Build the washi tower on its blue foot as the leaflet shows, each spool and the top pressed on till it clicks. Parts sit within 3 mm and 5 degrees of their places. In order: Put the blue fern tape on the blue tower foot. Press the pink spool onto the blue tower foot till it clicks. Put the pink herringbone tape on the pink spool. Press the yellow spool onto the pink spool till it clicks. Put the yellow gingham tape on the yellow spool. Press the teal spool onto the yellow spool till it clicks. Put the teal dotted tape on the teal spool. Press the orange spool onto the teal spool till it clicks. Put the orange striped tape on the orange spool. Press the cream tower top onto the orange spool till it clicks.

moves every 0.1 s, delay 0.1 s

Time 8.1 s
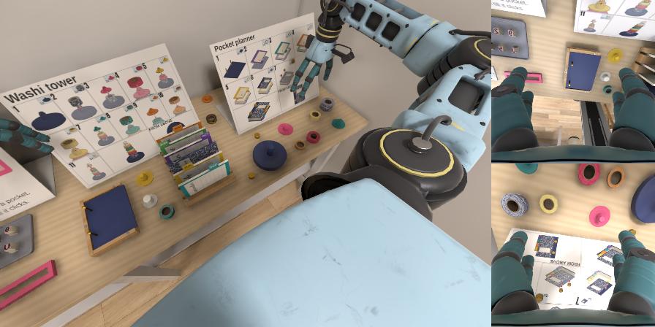C559 R553597388499600499427499432112t519434631i519566631m481566631r481434631e591548321 L381578299500600500577500564112t519566631i519434631m481434631r481566631e388534224 E460559

R502499499
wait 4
R499498498
hold
R499498497
hold
hold
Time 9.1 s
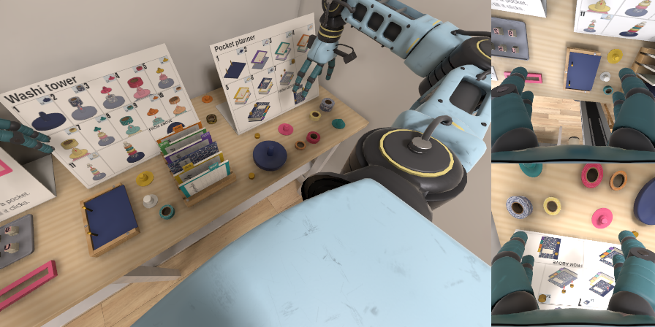C559 R554597387500600500427499432112t519434631i519566631m481566631r481434631e591548321 L381578299500600500577500564112t519566631i519434631m481434631r481566631e388534223 E460559

hold
R503501501501500499500t500507500i500493500m500493500r500507500 L500500476500498500500
R507504503t500512500i500488500m500488500r500512500 L500500453500495500500
R511508505t500512500 L499499433500493500500
R514509505t500511500i500489500m500489500r500511500 L500499424500492500500
R518512508t500511500i500489500m500489500r500511500 L500499422500492500500
